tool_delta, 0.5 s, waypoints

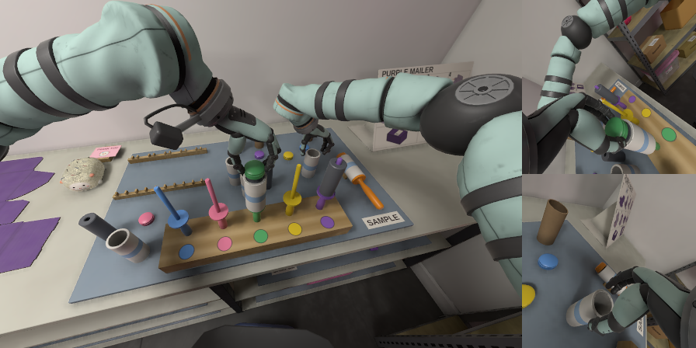R 165 367 435, 0 100 0, 98 0 20, 55, tips 12 6 104, 18 73 105, 3 73 105. L -13 226 227, 0 100 0, -98 0 -20, 32, tips 13 -16 105, 17 -61 105, 3 -61 105. Base. Head 3 36. Camera 1302, -1 74 68, 100 1 0

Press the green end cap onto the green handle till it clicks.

R500500515500500500492t500505500i500496500m500497500 L500499509500500500485t501495500i500502499m500502499 B500500500 E500499
